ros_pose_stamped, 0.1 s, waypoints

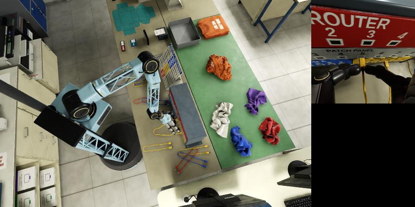R 411 -514 114, 32 -61 -72, -80 -58 14, 7, tips 0 -17 158, 30 126 155, 0 13 160, -30 121 161. Camera -26 -639 1659, 30 22 -93, 48 -88 -5
pose: {position: {x: 0.4115, y: -0.5145, z: 0.1141}, orientation: {x: 0.839, y: -0.398, z: 0.296, w: 0.224}}
gripper: {position: 0.0067}
thumb: {thumb_x: 0.0000, thumb_y: -0.0170, thumb_z: 0.1578}
index: {index_x: 0.0303, index_y: 0.1262, index_z: 0.1554}
middle: {middle_x: 0.0000, middle_y: 0.0130, middle_z: 0.1604}
ring: {ring_x: -0.0303, ring_y: 0.1207, ring_z: 0.1605}

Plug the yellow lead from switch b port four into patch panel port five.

pose: {position: {x: 0.4208, y: -0.5231, z: 0.1121}, orientation: {x: 0.838, y: -0.397, z: 0.298, w: 0.228}}
gripper: {position: 0.0000}
thumb: {thumb_x: 0.0000, thumb_y: -0.0088, thumb_z: 0.1534}
index: {index_x: 0.0303, index_y: 0.1257, index_z: 0.1553}
middle: {middle_x: 0.0000, middle_y: -0.0002, middle_z: 0.1533}
ring: {ring_x: -0.0303, ring_y: 0.1256, ring_z: 0.1558}
